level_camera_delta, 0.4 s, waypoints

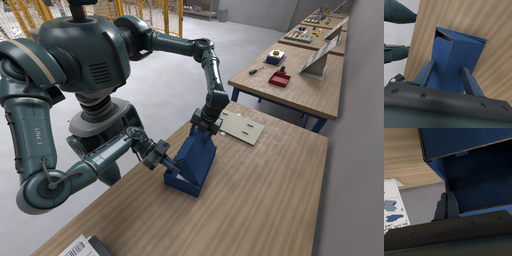R -30 565 392, 82 45 -35, 39 0 92, 2. L 53 517 523, -22 97 11, 90 25 -37, 60. Base. Camera 697, 3 67 74, 100 -5 0

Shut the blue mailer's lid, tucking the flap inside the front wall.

R500499500499500499534 L500503501500500499499 B500500500
